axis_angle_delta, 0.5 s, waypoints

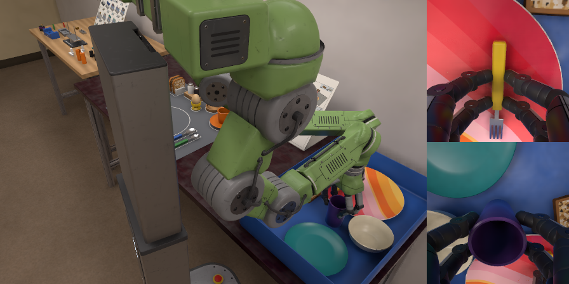R 420 -138 75, 0 0 -100, 0 100 0, 40, tips 19 -28 146, 18 28 146, -18 27 146, -18 -28 146. L 556 -30 23, -1 0 -100, -23 97 0, 9, tips 18 12 146, 18 -12 146, -18 -13 146, -18 12 146. Base. Camera -200 -591 823, 33 73 -60, 91 -41 0

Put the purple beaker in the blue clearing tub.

right position: 0.0 0.0 0.0; gripper: 4.7; thumb: 0.0 -0.3 0.0; index: 0.0 0.4 0.0; middle: 0.0 0.4 0.0; ring: 0.0 -0.3 0.0
left position: -0.1 0.1 -0.1; rotation: 0.32 -0.94 -0.14 0.2; gripper: 1.5; thumb: 0.0 0.3 0.1; index: 0.0 -0.3 0.0; middle: 0.0 -0.3 0.1; ring: 0.0 0.3 0.1
base: 0.0 0.0 0.0
